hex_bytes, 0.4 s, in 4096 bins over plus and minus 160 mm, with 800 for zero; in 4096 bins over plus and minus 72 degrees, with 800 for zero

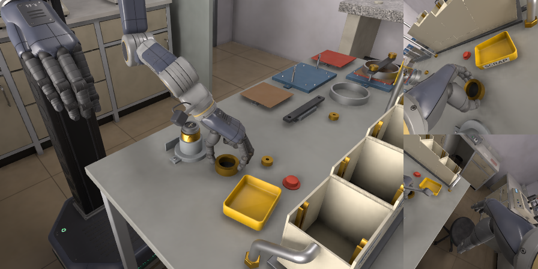R -206 221 419, 0 100 0, 70 0 -71, 96, tips 15 -12 123, 21 106 124, 4 106 125, -13 107 122, -28 104 102. L 55 483 549, 0 100 0, -97 0 23, 52, tips 15 -13 124, 24 -80 125, 6 -80 125, -10 -43 56, -22 -42 51. Base. Camera 506, -1 59 81, 100 1 0

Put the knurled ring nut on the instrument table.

8008008008008008000008008008008008008008008008008008008008008008008018088167F77F483F6CA7EC8F982281077080F7FD76E81C800800800800800800800800800
